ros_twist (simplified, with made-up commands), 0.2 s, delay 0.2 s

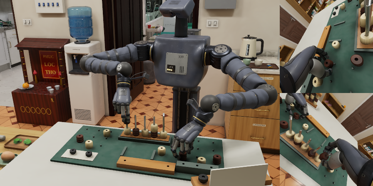R 533 -95 110, -1 0 -100, 93 36 -1, 25, tips 15 27 124, 24 67 126, 7 66 125, -10 42 56, -22 42 51. L 597 189 37, 0 0 -100, -78 62 0, 40, tips 15 -19 124, 24 -74 125, 6 -74 125, -10 -40 66, -22 -39 60. Base. Camera 1493 432 630, -85 -40 -35, -43 90 -2

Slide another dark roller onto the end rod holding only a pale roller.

right_twist: {linear: {x: 0.000, y: 0.000, z: -0.030}, angular: {x: 0.00, y: 0.00, z: 0.00}}
right_gripper: {position: 0.010}
right_thumb: {thumb_x: -0.003, thumb_y: -0.021, thumb_z: 0.009}
right_index: {index_x: 0.002, index_y: 0.013, index_z: 0.000}
right_middle: {middle_x: -0.004, middle_y: 0.006, middle_z: 0.000}
right_ring: {ring_x: 0.000, ring_y: 0.000, ring_z: 0.000}
right_little: {little_x: 0.000, little_y: 0.000, little_z: 0.000}
left_twist: {linear: {x: -0.005, y: -0.001, z: -0.002}, angular: {x: 0.00, y: 0.00, z: 0.00}}
left_gripper: {position: 0.029}
left_thumb: {thumb_x: 0.000, thumb_y: -0.011, thumb_z: 0.000}
left_index: {index_x: 0.000, index_y: 0.011, index_z: 0.000}
left_middle: {middle_x: 0.000, middle_y: 0.015, middle_z: 0.000}
left_ring: {ring_x: 0.000, ring_y: 0.000, ring_z: 0.000}
left_little: {little_x: 0.000, little_y: 0.000, little_z: 0.000}
cmd_vel: {linear: {x: 0.000, y: 0.000}, angular: {z: 0.00}}
